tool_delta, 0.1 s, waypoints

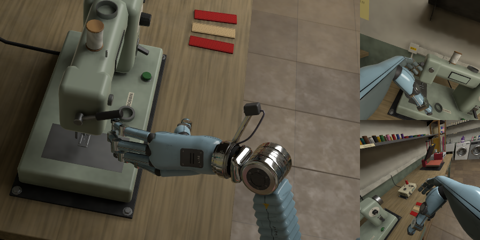R 413 719 972, -72 66 -23, -19 13 97, 108, tips 16 23 126, 25 155 127, 7 155 127, -11 156 122, -28 156 103. L 69 887 660, -14 54 83, 98 -1 17, 108, tips 16 -23 126, 29 -156 127, 7 -155 127, -11 -156 122, -28 -156 103. Camera 1965, 11 79 60, 99 -14 0

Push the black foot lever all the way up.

R500499500 L477498471500499501500i497500501m500500500
